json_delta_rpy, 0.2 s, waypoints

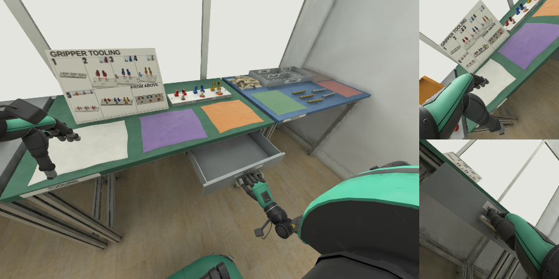R 358 -372 660, 80 -1 -60, 60 4 80, 0, tips 56 99 78, 23 64 96, 5 57 95, -12 64 96, -31 61 69. L 499 172 971, 0 0 -100, -98 20 0, 96, tips 15 12 123, 21 -105 124, 4 -106 125, -12 -107 121, -27 -101 104. Base. Head -26 35. Camera 151 -38 1262, 63 -36 -69, -43 -90 7

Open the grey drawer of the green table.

{"right": {"position": {"x": -16.4, "y": 0.3, "z": -3.3}, "rotation": {"roll": 1.0, "pitch": -0.1, "yaw": 0.0}, "thumb": {"thumb_x": 0.0, "thumb_y": -0.1, "thumb_z": 0.1}, "index": {"index_x": 0.0, "index_y": -0.3, "index_z": -0.4}, "middle": {"middle_x": 0.0, "middle_y": -0.2, "middle_z": -0.5}, "ring": {"ring_x": 0.0, "ring_y": -0.3, "ring_z": -0.1}, "little": {"little_x": 0.1, "little_y": -1.9, "little_z": 0.1}}, "left": {"position": {"x": 0.2, "y": -0.5, "z": -0.1}, "thumb": {"thumb_x": 0.1, "thumb_y": -0.2, "thumb_z": -0.3}, "index": {"index_x": -0.5, "index_y": -0.1, "index_z": -0.4}, "middle": {"middle_x": 0.2, "middle_y": 0.0, "middle_z": 0.0}, "ring": {"ring_x": 0.4, "ring_y": -0.4, "ring_z": 0.3}, "little": {"little_x": -0.5, "little_y": -2.4, "little_z": -1.5}}}
